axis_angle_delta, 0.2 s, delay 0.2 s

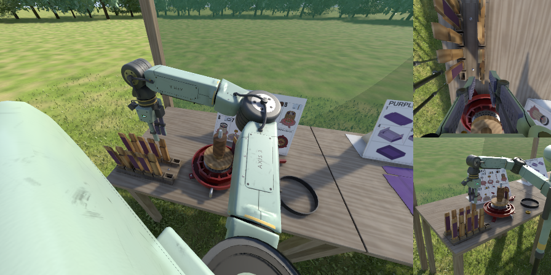R 428 476 958, -1 -1 -100, 91 41 -1, 28. Base. Camera 221 51 1352, 56 45 -70, 62 -78 0

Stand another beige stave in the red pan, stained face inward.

position: 0.2 0.2 -4.8; rotation: 0.46 -0.85 0.27 0.7
